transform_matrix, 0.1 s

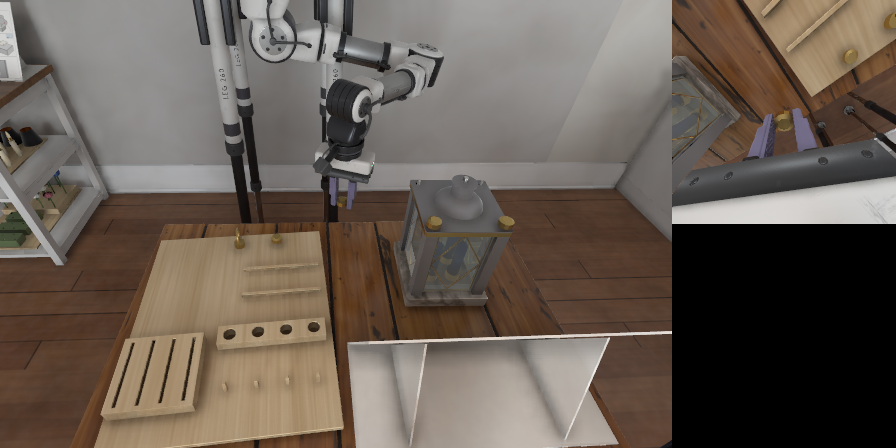R 555 143 145, 0 -1 -100, -38 -92 1, 25. Base. Camera 1183 65 646, -74 8 -67, 8 100 3
matrix: 0.924 -0.383 -0.002 0.555 -0.383 -0.924 -0.009 0.143 0.001 0.009 -1.000 0.145; gripper: 0.025
base: 0.000 0.000 0.000

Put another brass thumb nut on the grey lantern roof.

matrix: 1.000 -0.026 -0.007 0.559 -0.026 -1.000 -0.005 0.164 -0.007 0.005 -1.000 0.167; gripper: 0.000
